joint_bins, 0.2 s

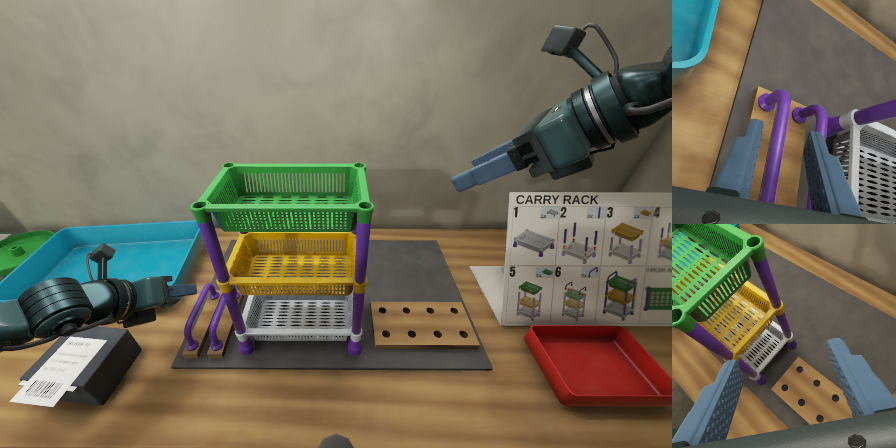R joints 74 60 -42 115 -85 78 4, 470 -187 1181, 47 56 -69, 77 -64 0, 66. L joints 39 77 -61 114 -131 31 60, 499 311 901, 69 -28 -67, -1 -93 37, 33. Torso joints 408. Base. Head 0 36. Camera 117 0 1351, 81 0 -59, 0 -100 0

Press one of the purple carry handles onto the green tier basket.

128 128 128 128 128 128 128 154 127 126 128 125 126 127 128 76 128 128 128 128 128 128
